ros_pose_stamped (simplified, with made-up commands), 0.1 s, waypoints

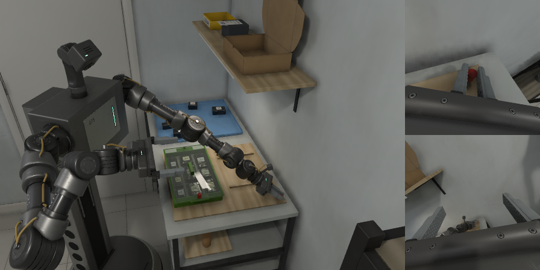R 537 -200 1330, 84 53 -7, 50 -82 -27, 110. L 855 250 847, 85 -1 -53, -1 -100 0, 17. Base. Camera 860 -924 1919, -26 79 -55, 95 31 0
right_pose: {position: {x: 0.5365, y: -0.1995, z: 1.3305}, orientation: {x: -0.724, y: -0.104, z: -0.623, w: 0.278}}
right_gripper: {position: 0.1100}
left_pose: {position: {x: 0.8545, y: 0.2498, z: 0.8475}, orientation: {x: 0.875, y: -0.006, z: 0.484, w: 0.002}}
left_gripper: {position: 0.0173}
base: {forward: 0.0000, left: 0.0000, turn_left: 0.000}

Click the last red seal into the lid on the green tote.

right_pose: {position: {x: 0.5364, y: -0.1991, z: 1.3306}, orientation: {x: -0.724, y: -0.104, z: -0.623, w: 0.278}}
left_pose: {position: {x: 0.8544, y: 0.2502, z: 0.8479}, orientation: {x: 0.875, y: -0.005, z: 0.484, w: 0.002}}
left_gripper: {position: 0.0083}
base: {forward: 0.0001, left: 0.0000, turn_left: -0.001}
